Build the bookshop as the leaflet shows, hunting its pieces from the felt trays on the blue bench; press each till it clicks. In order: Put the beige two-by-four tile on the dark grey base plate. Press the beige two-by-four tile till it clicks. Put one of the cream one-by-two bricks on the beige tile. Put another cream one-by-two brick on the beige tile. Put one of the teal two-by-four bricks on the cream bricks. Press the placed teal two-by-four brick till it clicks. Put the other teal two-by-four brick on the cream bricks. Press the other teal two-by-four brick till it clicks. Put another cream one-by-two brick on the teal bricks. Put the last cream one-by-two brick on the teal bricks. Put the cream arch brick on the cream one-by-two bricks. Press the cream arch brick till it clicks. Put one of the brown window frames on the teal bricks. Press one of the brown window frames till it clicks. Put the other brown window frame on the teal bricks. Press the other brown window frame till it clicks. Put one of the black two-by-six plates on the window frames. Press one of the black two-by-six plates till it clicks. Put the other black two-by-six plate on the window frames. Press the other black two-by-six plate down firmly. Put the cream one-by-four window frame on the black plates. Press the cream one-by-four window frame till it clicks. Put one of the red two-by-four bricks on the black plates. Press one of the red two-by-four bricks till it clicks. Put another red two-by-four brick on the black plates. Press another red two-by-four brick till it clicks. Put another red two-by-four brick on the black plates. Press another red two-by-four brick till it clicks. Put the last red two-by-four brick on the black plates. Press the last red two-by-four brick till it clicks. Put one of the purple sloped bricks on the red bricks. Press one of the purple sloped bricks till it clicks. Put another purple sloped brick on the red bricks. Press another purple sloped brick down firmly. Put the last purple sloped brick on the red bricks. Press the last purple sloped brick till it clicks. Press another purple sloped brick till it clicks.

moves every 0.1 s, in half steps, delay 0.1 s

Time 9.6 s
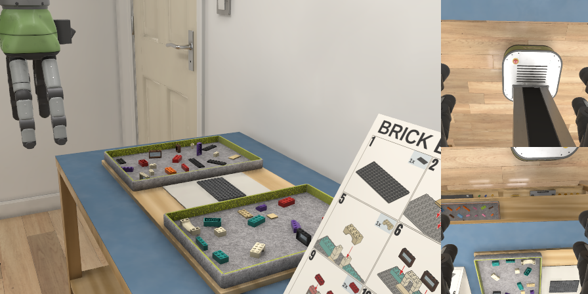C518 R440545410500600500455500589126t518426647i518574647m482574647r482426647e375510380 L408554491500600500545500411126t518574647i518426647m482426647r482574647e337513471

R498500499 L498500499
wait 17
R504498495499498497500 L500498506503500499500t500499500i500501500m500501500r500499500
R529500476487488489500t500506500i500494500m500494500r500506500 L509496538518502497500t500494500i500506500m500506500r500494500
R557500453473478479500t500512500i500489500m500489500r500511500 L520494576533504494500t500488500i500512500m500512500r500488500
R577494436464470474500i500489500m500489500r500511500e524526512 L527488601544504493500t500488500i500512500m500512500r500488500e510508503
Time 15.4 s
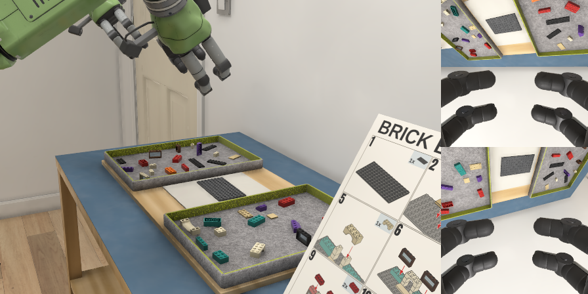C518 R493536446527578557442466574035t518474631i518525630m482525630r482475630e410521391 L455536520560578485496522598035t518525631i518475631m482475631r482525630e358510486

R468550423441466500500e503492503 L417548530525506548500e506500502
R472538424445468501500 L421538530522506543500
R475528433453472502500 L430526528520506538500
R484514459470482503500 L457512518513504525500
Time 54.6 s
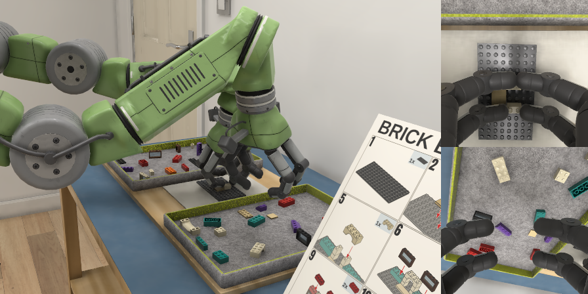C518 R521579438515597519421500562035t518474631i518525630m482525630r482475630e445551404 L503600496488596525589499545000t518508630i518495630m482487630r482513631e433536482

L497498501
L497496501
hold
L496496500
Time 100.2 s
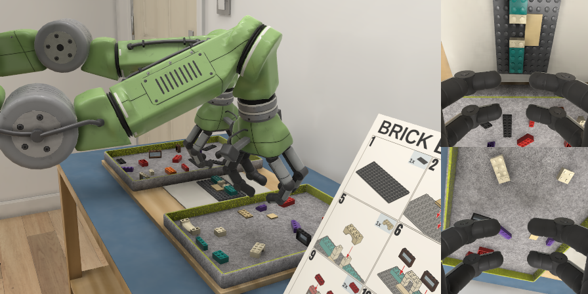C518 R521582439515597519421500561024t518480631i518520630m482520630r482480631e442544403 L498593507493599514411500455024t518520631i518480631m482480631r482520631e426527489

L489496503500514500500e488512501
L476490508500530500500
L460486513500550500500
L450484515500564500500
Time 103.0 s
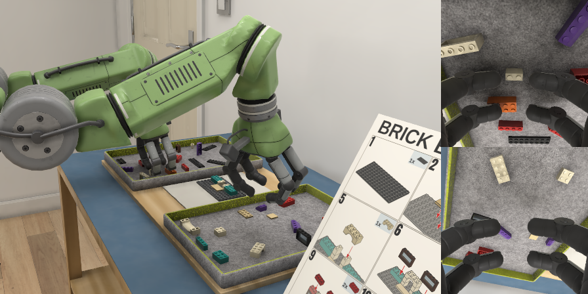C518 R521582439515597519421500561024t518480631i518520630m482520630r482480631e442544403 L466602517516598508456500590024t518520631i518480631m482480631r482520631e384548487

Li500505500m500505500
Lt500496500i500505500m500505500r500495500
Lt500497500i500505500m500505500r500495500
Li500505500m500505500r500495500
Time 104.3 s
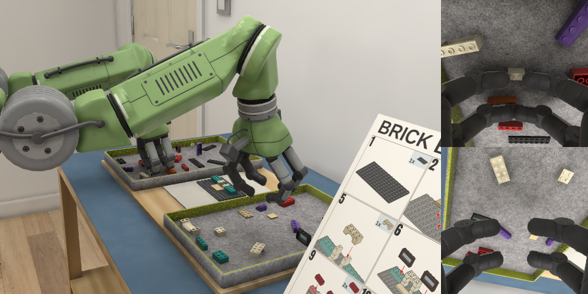C518 R521582439515597519421500561024t518480631i518520630m482520630r482480631e442544403 L466602517516598508456500590010t518514631i518488631m482494630r482506630e384548487

L500478500t500495497i500508496m500505497r500495497
L500470500t500494497i500509496m500506497r500494497
L497466501t500496498i500506497m500504498r500496498
L497468501m500503499r500497499
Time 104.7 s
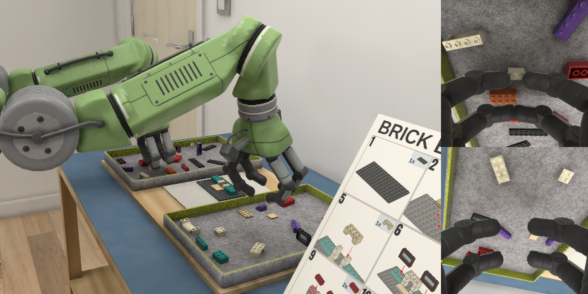C518 R521582439515597519421500561024t518480631i518520630m482520630r482480631e442544403 L467598517516598508456500590010t518514631i518488631m482494630r482506630e384547487

L498478499
hold
Lm500503498e509524505
Le509524505
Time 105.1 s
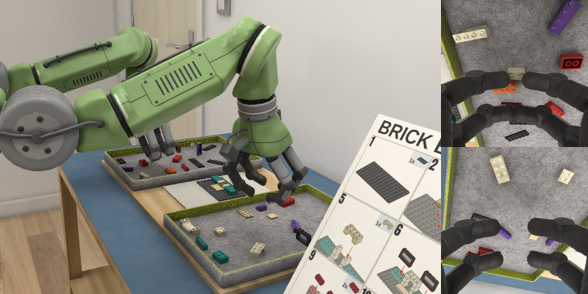C518 R521582439515597519421500561024t518480631i518520630m482520630r482480631e442544403 L466594517516598508456500590010t518514631i518488631m482494630r482506630e384545487

hold
hold
L510494494502514501500
L523490485502530501500
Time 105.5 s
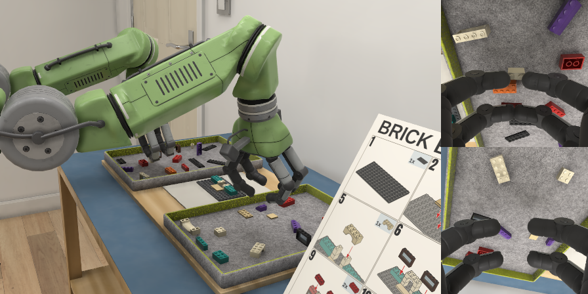C518 R522582439515597519421500561024t518480631i518520630m482520630r482480631e442544403 L466594517516598508456500590010t518514631i518488631m482494630r482506630e385548487

L541488474500550500500
L554488465499564502500
L560490461499572502500r500496498
L564492459500576500500i500507497m500504498
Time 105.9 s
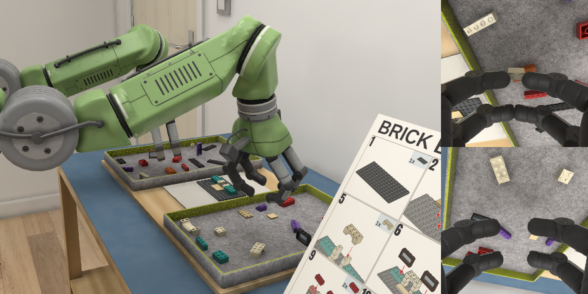C518 R521582439515597519421500562024t518480631i518520630m482520630r482480631e442544403 L474592512517599503486500599010t518514631i518488631m482494630r482506630e392547489

L564498459500576500500t500495498i500508496m500505497r500495497
L564500459500578500500t500494497i500509495m500506496r500494496
L563506460500578500500m500507496r500493496
L563510460498576499500t500493496i500510494
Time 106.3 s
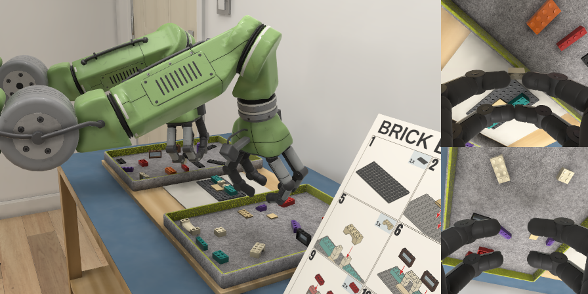C518 R521582439515597519421500562024t518480631i518520630m482520630r482480631e442544403 L488591504514599494539500592010t518514631i518488631m482494630r482506630e405546490

L560514461498572499500m500507496r500493496
L555514463501568498500
L541514472501552498500
L528510481501536498500
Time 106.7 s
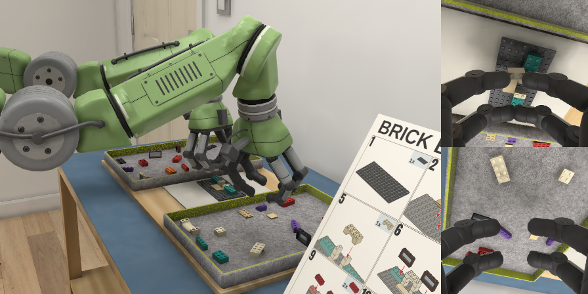C518 R522582439515597519421500562024t518480631i518520630m482520630r482480631e442544403 L500594496509599487580501560010t518514631i518488631m482494630r482506630e419543491

L514506491499518497500
Lt500495498i500508496m500505498r500495498
L497500501500500500500t500496498i500506497m500503499r500497499
L496498500500500500500
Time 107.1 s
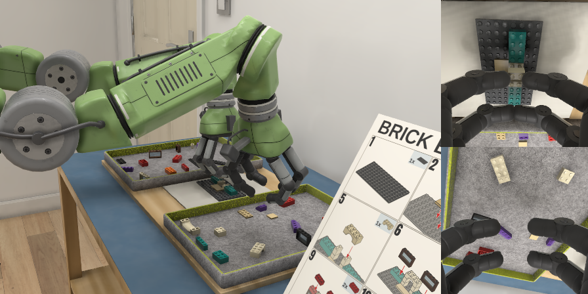C518 R522582439515597519421500561024t518480631i518520630m482520630r482480631e442544403 L504596493507599486589500546010t518514631i518488631m482494630r482506630e424543491

hold
hold
L498504499506498496500
L498508499511498492500
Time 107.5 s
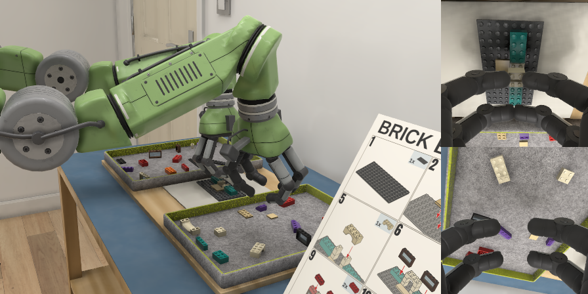C518 R522582439515597519421499561024t518480631i518520630m482520630r482480631e442544403 L504596493507599486589500546010t518514632i518488631m482494630r482506630e424543491

L498510499
L497508501504500497500
L500506500
L500502500
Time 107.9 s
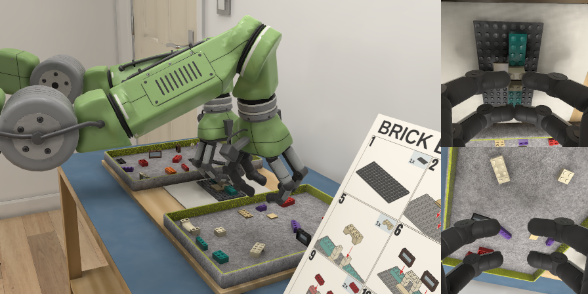C518 R521582439515597520421500561024t518480631i518520630m482520630r482480631e442544403 L504598493510599491588495547010t518514632i518488631m482494630r482506630e422545489

L497500501m500504498
L495500502t500495497i500507496m500504497r500496497
Lm500505497r500495497
L497500501i500508496m500506497r500494497
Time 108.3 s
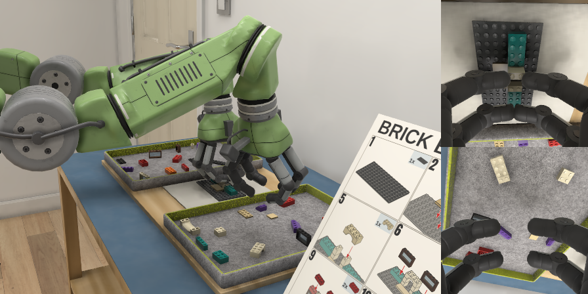C518 R522582439515597519421499561024t518480631i518520630m482520630r482480631e442544403 L504598493511599491588495547010t518514632i518488631m482494630r482506630e421545489

Lt500494496i500509495m500506496
Lm500507496r500493496
Lm500506497r500494497
Lt500496497i500506497m500503498r500497498
Li500507497m500504498r500496498
Lt500495497i500507496m500505497r500495497
Li500507497r500496498
L498504499t500492496i500510494m500508495r500492495
L498510499t500490494i500514492m500511493r500489493
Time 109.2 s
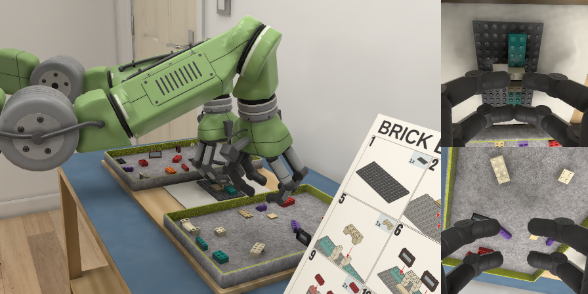C518 R521582439515597519421500561024t518480631i518520630m482520630r482480631e442544403 L504598493510599491588495547010t518514631i518488631m482494630r482506630e422545489

L496520498t500489494i500515491m500513492r500487492
L494530499t500487492i500518489m500515490r500485490
L494530499t501486492i500521488m500517488r500483488
Lt501484491i500523486m500520485r500480485
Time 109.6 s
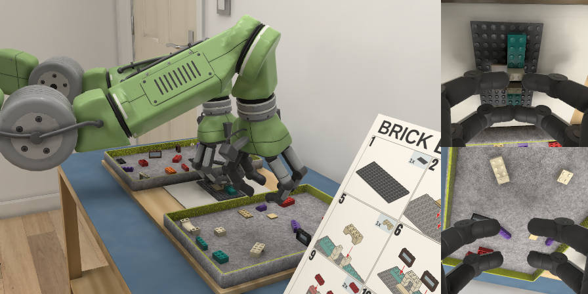C518 R521582439515597520421500561024t518480631i518520630m482520630r482480631e442544403 L504599493512599492588493547010t518514630i518487629m482494630r482506630e421546489

L496512500t500483490i500525485m500521484r500479484
L496498500t500486493i500521488m500517488r500483488
L496496500t500495498i500508496m500507496r500494496
Lt500501500i500500499m500500501r500501500
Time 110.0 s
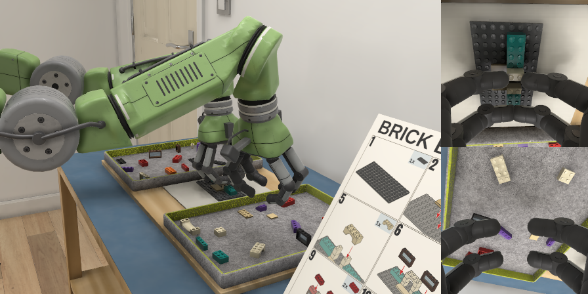C518 R522583439514597519421499561024t518480631i518520630m482520630r482480631e443544403 L505599493510599492588495546010t518513630i518487631m482495629r482505629e422546489

L496498500t500502499i500499499m500499500
Lt500503500i500498500m500498500r500502500
Lt500504500i500497500m500498499
Lt500504500i500495500m500490500r500509500
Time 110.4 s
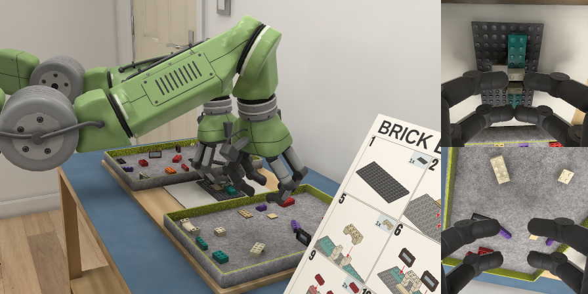C518 R521582439515597519421500561024t518480631i518520630m482520630r482480631e442544403 L504599493510599491588495547013t519516630i518486630m482493630r482508630e421546489

Lt500502500i500497500r500509500
Lt500500501r500508501
hold
L498496499r500502501
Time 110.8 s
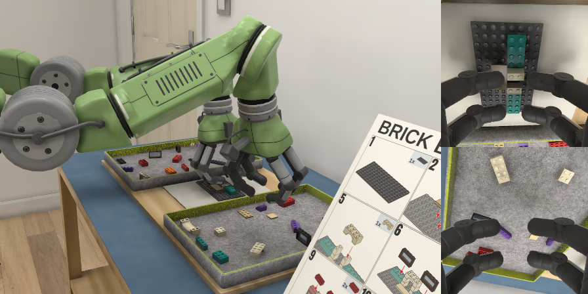C518 R522582439515597519421499561024t518480631i518520630m482520630r482480631e442544403 L504599493510599491588495547019t519518630i518483630m482484630r482516630e421545489

L498482499m500499500
L498468499
L497462501
L497468501
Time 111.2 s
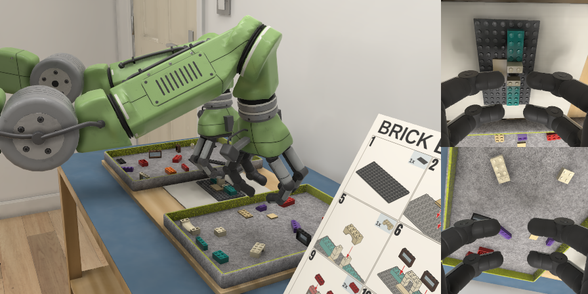C518 R522582439515597519421499561024t518480631i518520630m482520630r482480631e442544403 L504595493511599491588495547019t519518631i518483630m482483630r482517631e422544489

L497478501
Le502506501
L498498499
hold
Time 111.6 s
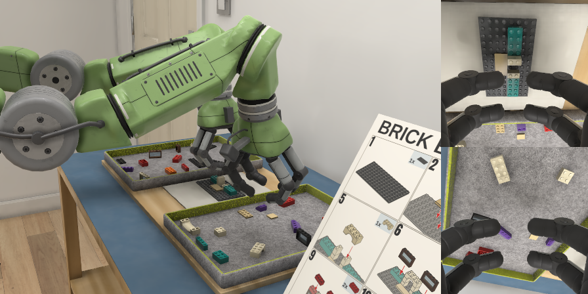C518 R521582439515597519421500561024t518480631i518520630m482520630r482480631e442544403 L504591493511599491588495547019t519518631i518483630m482483630r482517631e422543489

L496498503501498498500t500502500i500497500m500497500r500503500
L493494519498486495500t500508500i500491500m500492500r500509500
L488488541496470491500t500513500i500486500m500486500r500514500
L482482570492452485500t500516505i500483507m500483507r500517506
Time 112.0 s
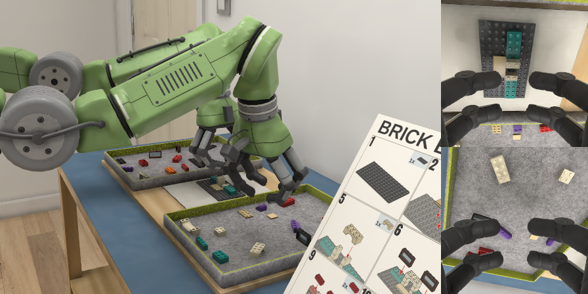C518 R522582439515597520421499561024t518480631i518520630m482520630r482480631e442544403 L504590495513599491585493552028t519522631i518478630m482479630r482522631e421543490

L477482594490436479500t500515511i500482514m500481514r500518513
L472482607489424474500t500515515i500487514m500487514r500513514
L471484613489420474500i500490510m500491510r500510510
L471488613489418474500m500496504
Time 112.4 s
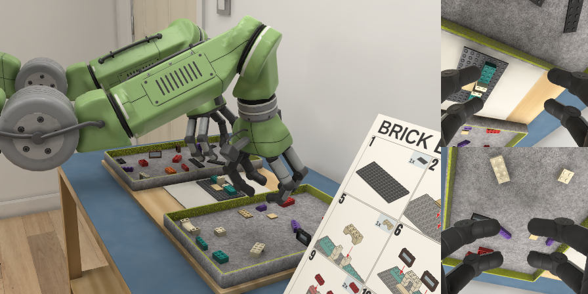C518 R521582439515597520421499561024t518480631i518520630m482520630r482480631e442544403 L500587514532595495551488585068t519542644i518458644m482458644r482542644e411547494

L473492614489418474500
L473500614490418475500
L473504614490420475500
L472508607490424475500
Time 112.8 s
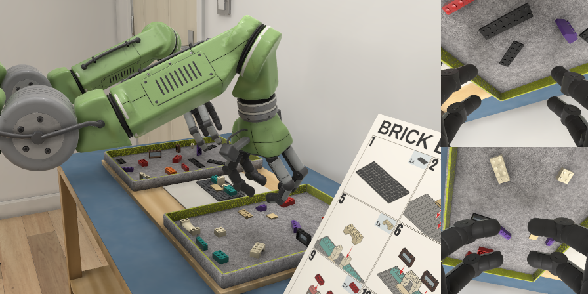C518 R521582439515597520421499561024t518480631i518520630m482520630r482480631e442544403 L495586539547588510494492599074t519545647i518455647m482455647r482545647e401551497

L475508597492430476500
L482508574494446481500
L488508550497462489500
L494504524498480495500
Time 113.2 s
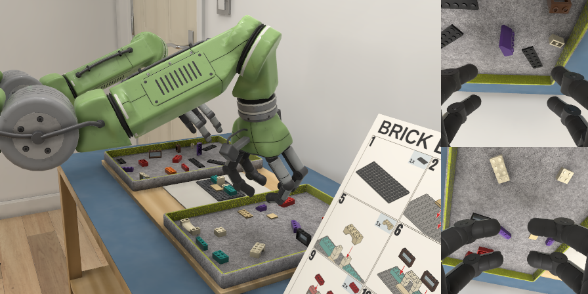C518 R521582439515597519421500561024t518480631i518520630m482520630r482480631e442544403 L491587557551581527451502587074t519545647i518455647m482455647r482545647e397554498

hold
L498498499
hold
hold
hold
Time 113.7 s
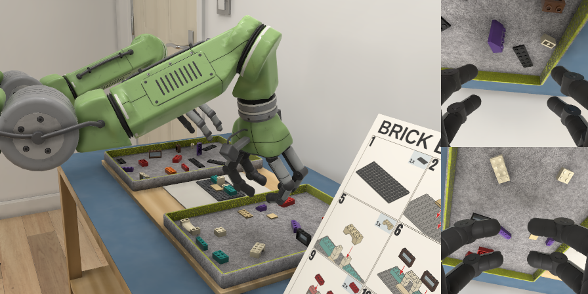C518 R521582439515597519421500561024t518480631i518520630m482520630r482480631e442544403 L491588559551581529446503584074t519545647i518455647m482455647r482545647e397555499

hold
hold
L499498497
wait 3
L498510499500498500500
L501522498502494501500
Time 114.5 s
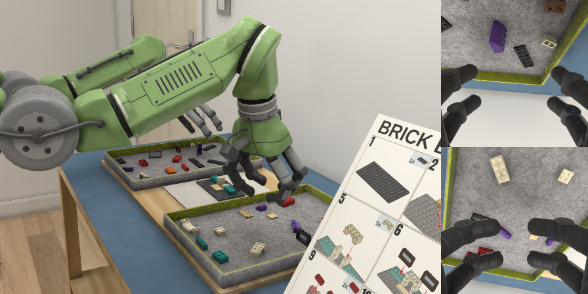C518 R521582439515597519421500561024t518480631i518520630m482520630r482480631e442544403 L491587559551581529446503584074t519545647i518455647m482455647r482545647e397555499

L501528498
L501526498501496498500
L498522499
L497518496
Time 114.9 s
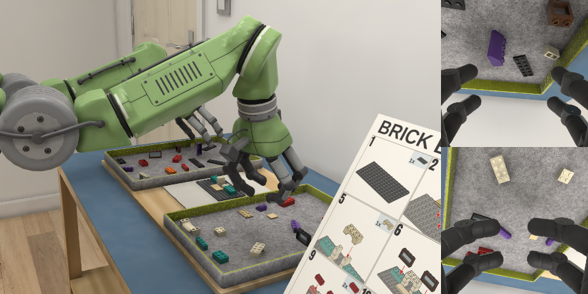C518 R521582439515597519421500561024t518480631i518520630m482520630r482480631e442544403 L491593559550581532444502583074t519545647i518455647m482455647r482545647e396556498

L498508490
L500502482
L501500476
L500500473
